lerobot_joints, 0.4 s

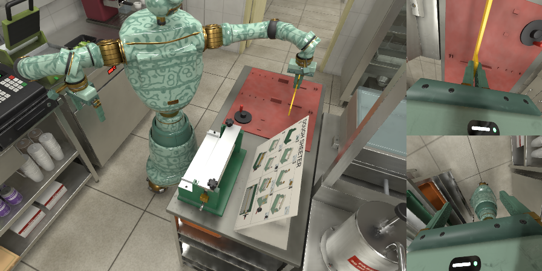R joints 119 77 -84 121 -127 142 -137, 359 -358 1140, 0 0 -100, -77 -64 0, 110. L joints 119 86 -97 96 135 -128 14, 406 539 1082, 4 7 -100, -67 -73 -8, 6. Torso joints 323. Base. Camera 1132 -193 1780, -62 23 -75, 33 94 1
{"right_j1.pos": 118.6, "right_j2.pos": 76.6, "right_j3.pos": -83.8, "right_j4.pos": 121.3, "right_j5.pos": -126.8, "right_j6.pos": 142.1, "right_j7.pos": -137.4, "right_grip.pos": 100, "left_j1.pos": 118.5, "left_j2.pos": 85.6, "left_j3.pos": -96.5, "left_j4.pos": 96.5, "left_j5.pos": 135.0, "left_j6.pos": -128.4, "left_j7.pos": 13.6, "left_grip.pos": 5, "t1.pos": 323.4, "forward.pos": 0.0, "left.pos": 0.0, "turn_left.pos": 0.0}

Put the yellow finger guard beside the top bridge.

{"right_j1.pos": 117.9, "right_j2.pos": 76.7, "right_j3.pos": -82.8, "right_j4.pos": 121.3, "right_j5.pos": -127.2, "right_j6.pos": 142.6, "right_j7.pos": -137.7, "right_grip.pos": 100, "left_j1.pos": 126.9, "left_j2.pos": 75.2, "left_j3.pos": -104.0, "left_j4.pos": 105.0, "left_j5.pos": 140.0, "left_j6.pos": -127.4, "left_j7.pos": 31.6, "left_grip.pos": 0, "t1.pos": 322.6, "forward.pos": -0.1, "left.pos": 0.0, "turn_left.pos": 0.0}
